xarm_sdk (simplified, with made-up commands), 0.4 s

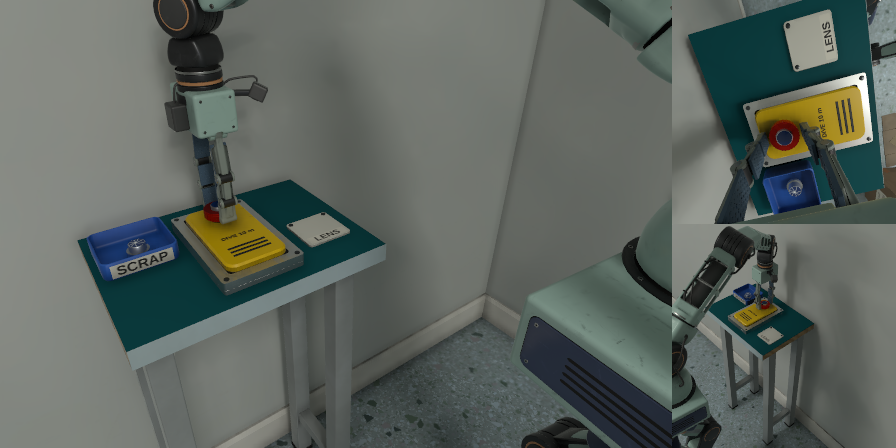R 578 291 59, -1 0 -100, -99 -11 1, 57. Camera -88 455 406, 75 -43 -51, -50 -87 0
arm.set_servo_cartesian([577.6, 290.7, 59.2, 179.5, 0.1, -83.8])
arm.set_gripper_position(348)

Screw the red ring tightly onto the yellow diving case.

arm.set_servo_cartesian([577.5, 289.8, 59.2, 180.0, 0.1, -34.4])
